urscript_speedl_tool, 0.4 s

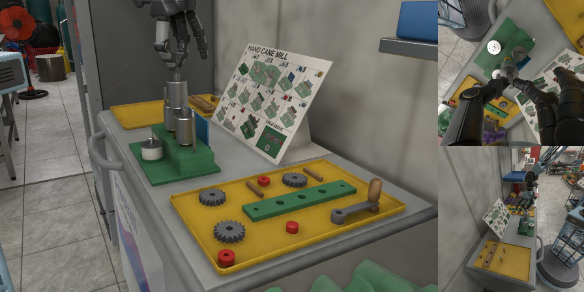R -110 154 915, 3 100 7, 43 -8 90, 5, tips 0 -16 175, 30 95 177, 0 12 178, -30 96 176. Base. Camera 1286, 0 39 92, 100 0 0

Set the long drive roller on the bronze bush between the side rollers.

speedl(in_tool([0.002, 0.001, 0.027, 0.00, 0.00, 0.00]), a=5)
rq_move(255)
set_thumb([0.000, 0.000, 0.000])
set_index([0.000, 0.000, 0.000])
set_middle([0.000, 0.000, 0.000])
set_ring([0.000, 0.000, 0.000])
set_base([0.000, 0.000, 0.000])
